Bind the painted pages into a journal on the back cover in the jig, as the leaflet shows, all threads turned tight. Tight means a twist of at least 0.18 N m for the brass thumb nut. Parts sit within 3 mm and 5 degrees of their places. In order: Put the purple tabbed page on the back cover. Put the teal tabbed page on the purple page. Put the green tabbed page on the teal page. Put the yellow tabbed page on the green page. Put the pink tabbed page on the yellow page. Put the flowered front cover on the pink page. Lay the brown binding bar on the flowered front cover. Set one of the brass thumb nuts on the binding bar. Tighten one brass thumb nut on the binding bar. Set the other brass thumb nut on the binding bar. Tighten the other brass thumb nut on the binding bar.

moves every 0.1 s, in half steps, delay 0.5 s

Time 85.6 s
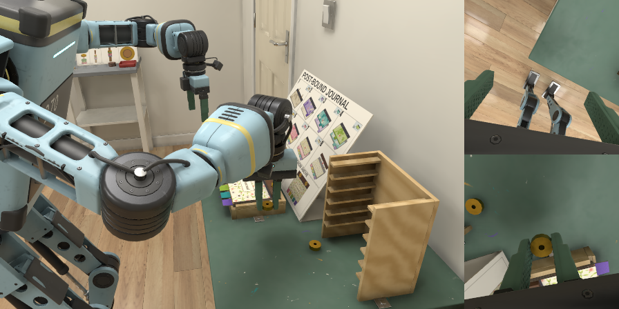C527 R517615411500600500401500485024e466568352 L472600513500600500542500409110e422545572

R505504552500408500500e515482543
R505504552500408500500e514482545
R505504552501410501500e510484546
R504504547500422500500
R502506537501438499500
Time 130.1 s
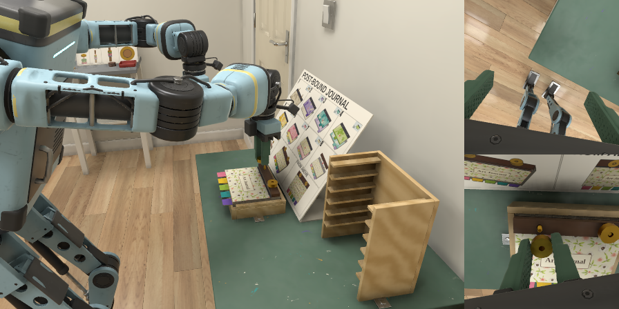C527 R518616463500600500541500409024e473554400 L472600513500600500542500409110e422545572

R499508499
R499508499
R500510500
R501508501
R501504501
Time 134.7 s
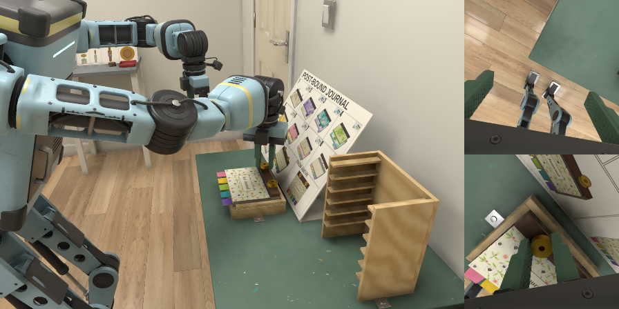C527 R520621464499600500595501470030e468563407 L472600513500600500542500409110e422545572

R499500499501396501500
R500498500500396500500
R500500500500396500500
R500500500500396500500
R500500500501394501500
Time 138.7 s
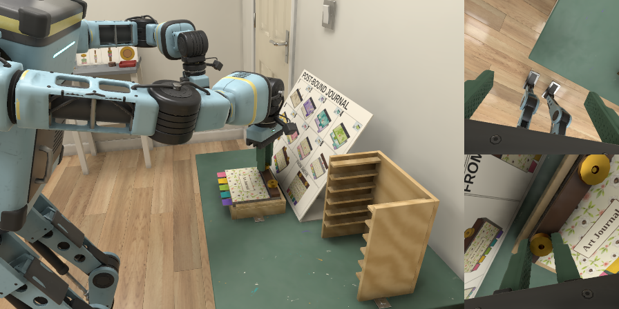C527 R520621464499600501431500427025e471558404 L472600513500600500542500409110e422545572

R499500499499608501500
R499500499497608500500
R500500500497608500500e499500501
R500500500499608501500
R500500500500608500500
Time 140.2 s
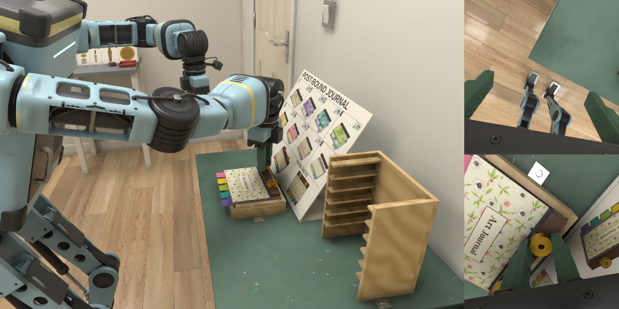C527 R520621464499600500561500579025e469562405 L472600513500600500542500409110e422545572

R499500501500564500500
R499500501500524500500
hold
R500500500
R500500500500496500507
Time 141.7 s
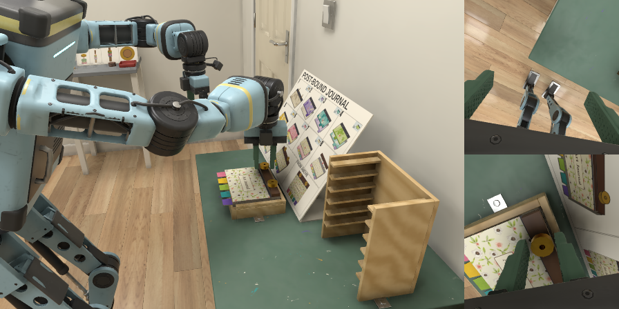C527 R520621464499600500600501508032e468564406 L472600513500600500542500409110e422545572

R500500500500396500500e504488498
R500500500500396500500
R500498500501396501500
R499500501501396501500
R500500500501396499500
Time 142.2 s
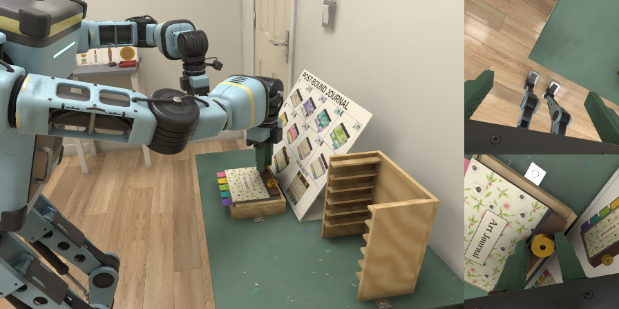C527 R520621464499600500549500587032e469562405 L472600513500600500542500409110e422545572

R500500500501396499500
R501500499500396500500e504490498
R500500500501396501500
R500500500501396501500
R500500500501396499500
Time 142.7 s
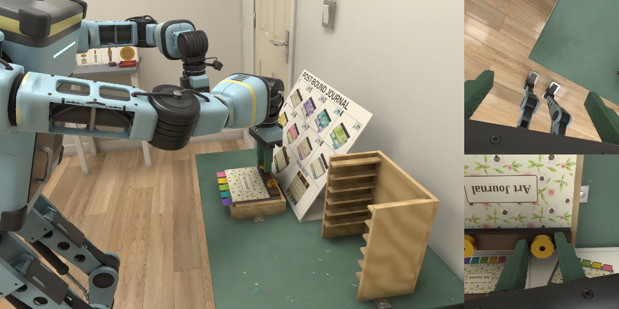C527 R520621464499600500465499593032e470560405 L472600513500600500542500409110e422545572

R500500500501396499500
R500500500500396500500
R500500500501396501500e501488501
R499500501501396501500
R500498500501396499500
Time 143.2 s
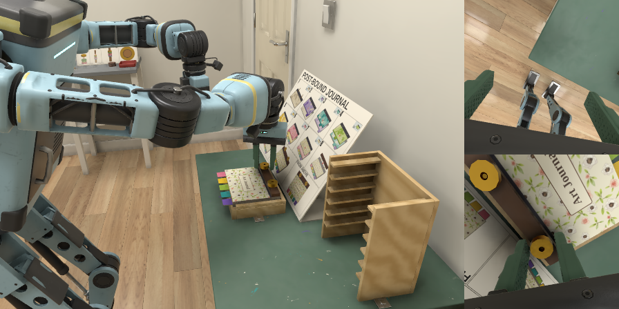C527 R520622464499600500403499523032e471559405 L472600513500600500542500409110e422545572

R499502501501394499500
R501500499500396500500
R500500500501404501500
R500500500501440501500
R500500500500478500500
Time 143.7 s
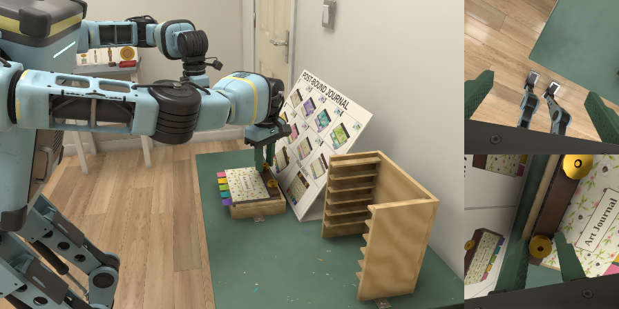C527 R520621464499600500433500426032e471557405 L472600513500600500542500409110e422545572

R500500500
R500500500500500500491
hold
hold
hold
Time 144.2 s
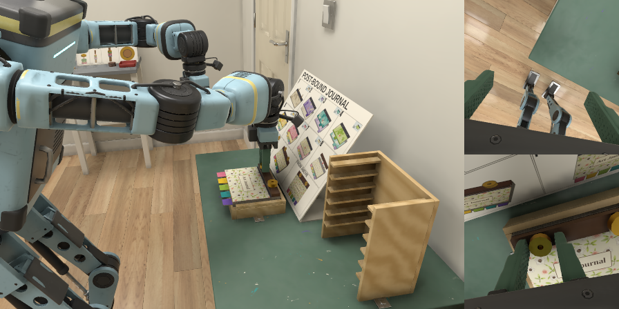C527 R520621464499600500511501401032e471557404 L472600513500600500542500409110e422545572

R500500500500508500500
R500500500500546500497e501496499
R500500500499586499500
R500500500499604499500
R500500500499606501500
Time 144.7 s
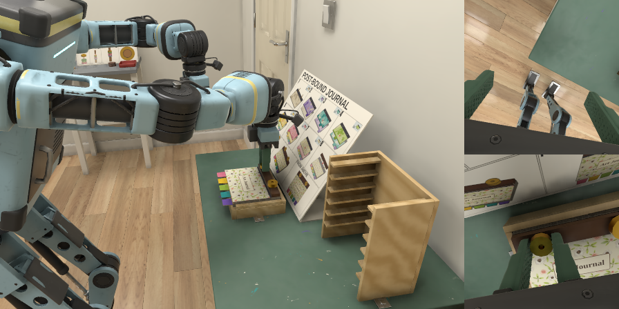C527 R520621464499600500513500401025e471557405 L472600513500600500542500409110e422545572

R500500500499608501500
R500500500497610500500e500500500
R499500499497608500500
R499500499497608500500
R499500499499606501500
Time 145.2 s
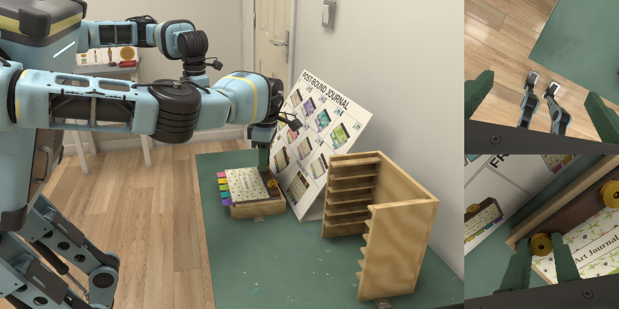C527 R520621464500600501462500408025e471557404 L472600513500600500542500409110e422545572

R499500499500606500500
R499500499499608501500e499502501
R499500499499608501500
R500500500497608500500
R500500500497608500500
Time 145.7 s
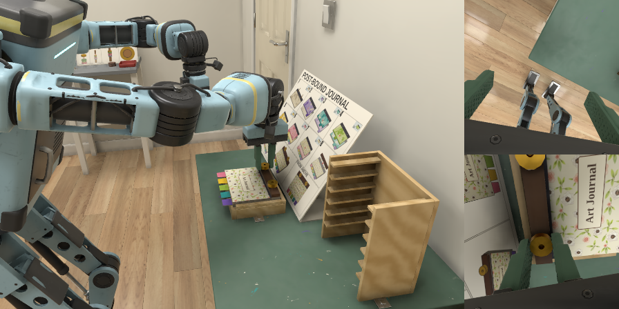C527 R520621464499600500401499484025e471558404 L472600513500600500542500409110e422545572

R500500500500608500500
R500500500500608500500e499502499
R500500500499608501500
R500500500499608501500
R499500499497606500500
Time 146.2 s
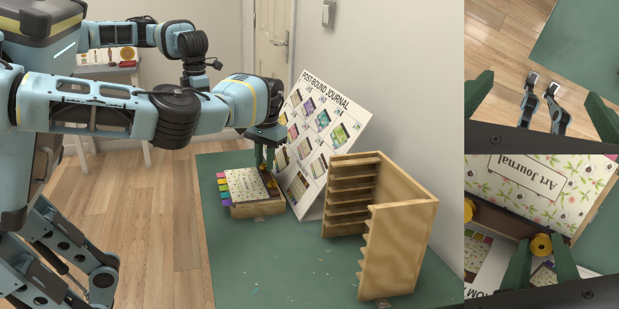C527 R520622464499600500433499574025e470560405 L472600513500600500542500409110e422545572

R499500501499606499500
R499500501499606499500e500504500
R500500500499608501500
R500500500499608501500
R500500500499608499500
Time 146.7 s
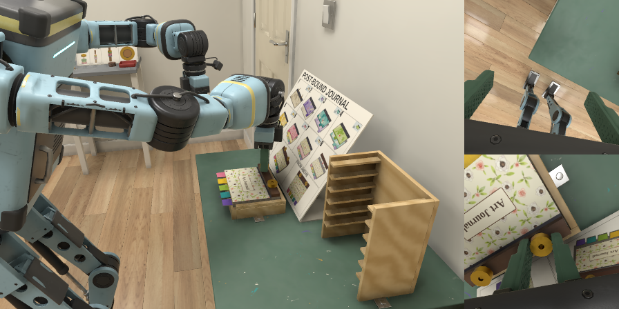C527 R520622464499600501528500596025e470561405 L472600513500600500542500409110e422545572

R500500500499608499500
R500500500500600500500e497502503
R500500500500564500500
hold
hold
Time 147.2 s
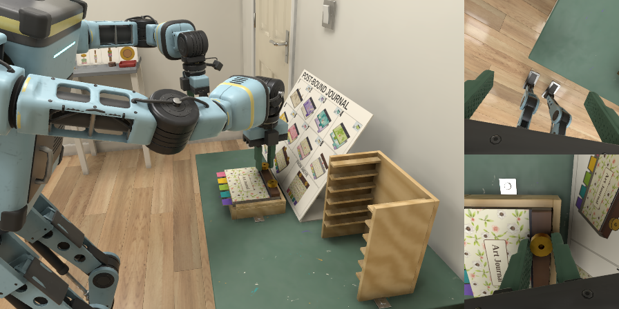C527 R520622464499600500596501528025e469563406 L472600513500600500542500409110e422545572

hold
R499500501500482500507
R499500501500462500500
R500500500500432500500
R500500500500408500500
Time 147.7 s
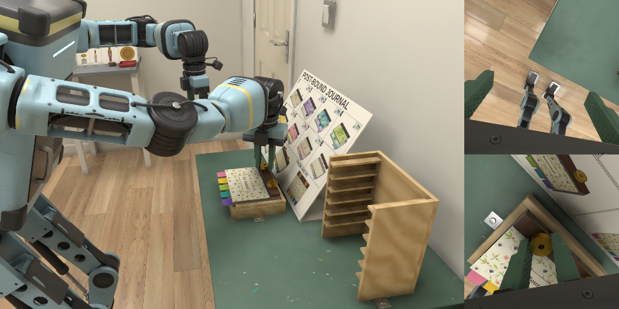C527 R520622464500600501592500461025e468564406 L472600513500600500542500409110e422544572

R500500500501400501500
R500500500501398501500
R501500499500396500500e508490494
R500500500500396500500
R500500500501394501500
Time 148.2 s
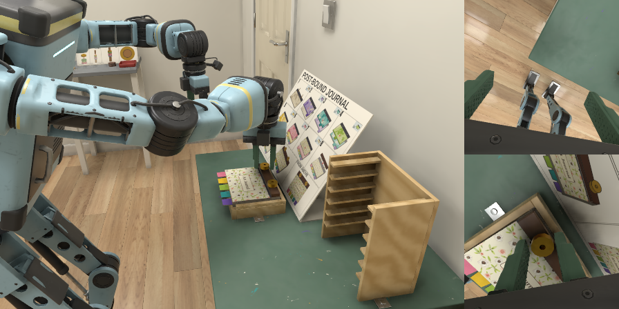C527 R520622464500600500599500489032e468564406 L472600513500600500542500409110e422545572

R500498500503394500500
R501500499503396500500
R500500500500396500500
R500500500500396500500e501488501
R500500500500396500500
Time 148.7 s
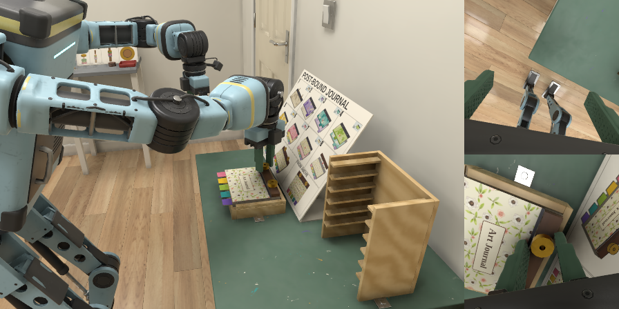C527 R520622464500600500573500568032e470562405 L472601513500600500542500409110e422545572

R501500499501398501500
R499502501501398501500
R500500500501396499500
R500498500501396499500
R501500499500396500500e504488498
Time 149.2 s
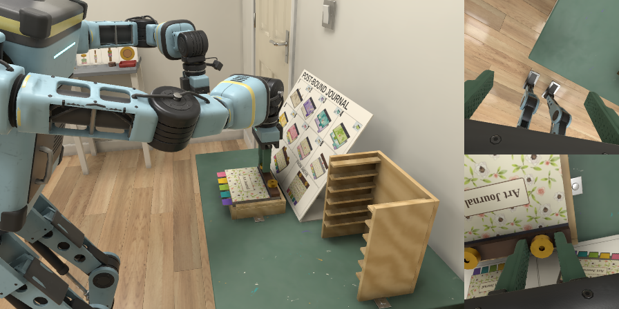C527 R520622464499600500483500599032e470560405 L472600513500600500542500409110e422545572

R500500500501396501500
R500500500501398501500
R500500500501396499500
R499500501501396499500
R500500500500396500500
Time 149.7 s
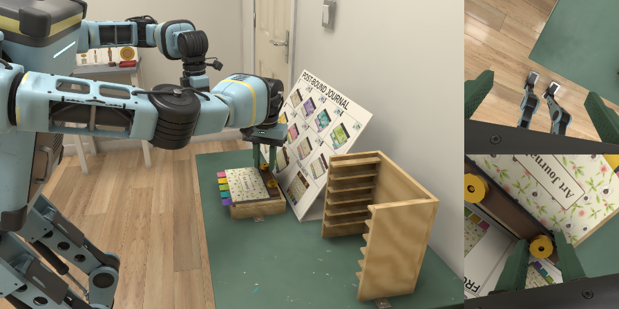C527 R520622464499600500406499533032e470560405 L472600513500600500542500409110e422545572

R500500500501394501500
R500500500501394501500e503490500
R500500500501398499500
R500500500501404499500
R500500500500440500500
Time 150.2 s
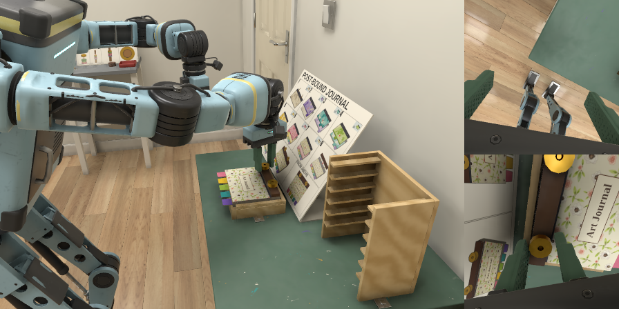C527 R520622464500600500420500440032e471558404 L472600513500600500542500409110e422545572

R500500500500478500500
hold
R500500500500500500491
hold
hold
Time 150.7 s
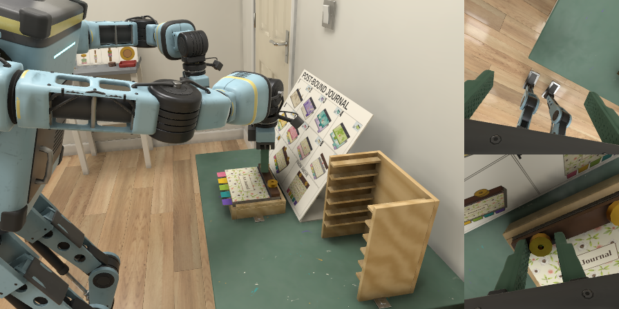C527 R520622464500600500503500400032e472557404 L472600513500600500542500409110e422545572

hold
R500500500500508500500
R500500500500546500497
R500500500500586500500
R500500500499604501500e496500502
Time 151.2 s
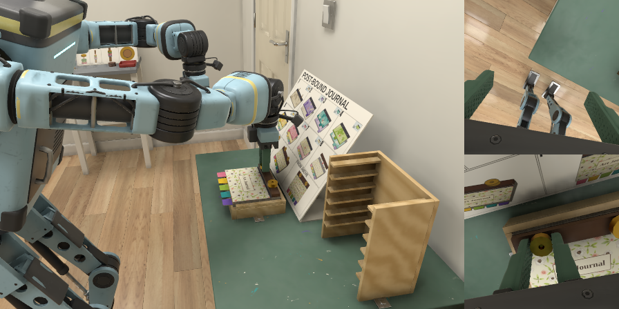C527 R520622464500600500513500401025e472557404 L472600513500600500542500409110e422545572

R500500500499606501500
R500500500497606500500
R499500499499608499500
R499500499500608500500
R500500497499608501500e500500500
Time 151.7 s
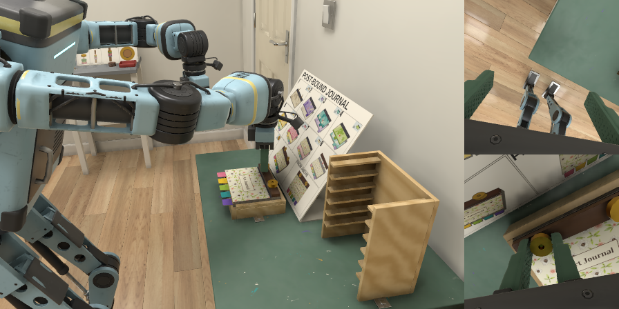C527 R520622464500600500480500402025e471557404 L472600513500600500542500409110e422545572

R499500499499608501500
R500500500497608500500
R500500500499608501500
R499500499499608501500
R499500499500608500500e503500500
